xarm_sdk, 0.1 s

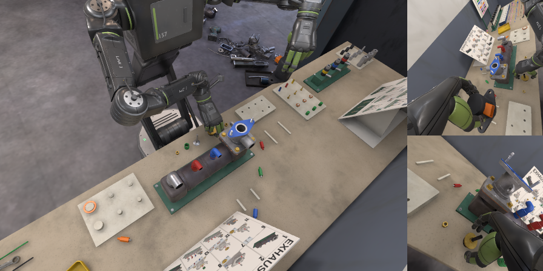R 392 -3 41, 0 -1 -100, 100 0 0, 52, tips 15 13 124, 24 80 125, 6 80 125, -10 40 66, -21 39 60. L 462 226 333, 0 1 -100, -71 70 0, 45, tips 15 -15 124, 24 -75 125, 7 -75 125, -10 -43 56, -22 -42 51. Base. Camera 769 -378 821, -40 35 -85, 58 81 6
right.set_servo_cartesian([392.5, -3.4, 41.3, -179.9, 0.5, 90.1])
right.set_gripper_position(460)
right.move_thumb(14.7, 13.3, 124.5)
right.move_index(23.9, 80.2, 125.3)
right.move_middle(6.4, 80.3, 125.4)
right.move_ring(-10.2, 40.2, 66.2)
right.move_little(-21.3, 39.2, 59.8)
left.set_servo_cartesian([461.8, 225.8, 333.2, 179.9, 0.3, -134.6])
left.set_gripper_position(395)
left.move_thumb(15.2, -15.5, 124.4)
left.move_index(23.6, -74.8, 125.4)
left.move_middle(6.7, -75.3, 124.9)
left.move_ring(-10.0, -43.2, 55.8)
left.move_little(-21.7, -41.6, 50.7)
base.move(0.0, 0.0, 0.0)

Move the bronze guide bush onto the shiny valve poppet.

right.set_servo_cartesian([392.7, -3.5, 24.8, -180.0, 0.5, 90.1])
right.set_gripper_position(462)
right.move_thumb(14.8, 13.2, 124.5)
right.move_index(23.9, 80.4, 125.4)
right.move_middle(6.3, 80.8, 125.3)
right.move_ring(-10.3, 40.1, 66.2)
right.move_little(-21.0, 39.3, 59.9)
left.set_servo_cartesian([461.8, 225.6, 334.8, 179.9, 0.3, -134.6])
left.set_gripper_position(267)
left.move_thumb(16.7, -42.5, 118.4)
left.move_index(22.5, -61.5, 122.2)
left.move_middle(6.2, -61.7, 120.9)
left.move_ring(-10.1, -43.4, 55.6)
left.move_little(-21.3, -41.6, 50.6)
